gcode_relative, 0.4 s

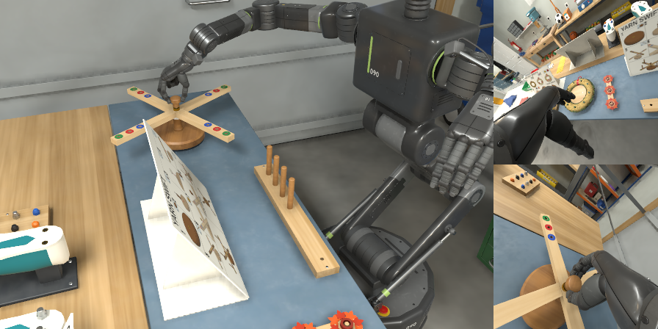R 547 -445 155, 0 0 -100, 90 -43 0, 28, tips 14 24 124, 24 67 126, 6 69 125, -10 41 58, -21 41 52. L 362 463 384, 0 0 -100, -96 -29 0, 96, tips 15 12 123, 21 -106 124, 4 -106 125, -13 -107 122, -28 -104 102. Base. Camera 990 865 852, -39 -72 -58, -88 48 0

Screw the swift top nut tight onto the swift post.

T1 G91 G1 X0.9 Y-0.6 Z-0.2 A0.0 B-0.1 C-47.4 S13.6
T1 M100 (index) -0.1 -1.2 -0.5
T1 M100 (ring) -0.6 1.2 -1.0
T1 M100 (little) -0.4 0.9 -0.6
T2 G91 G1 X0.2 Y0.4 Z-0.2
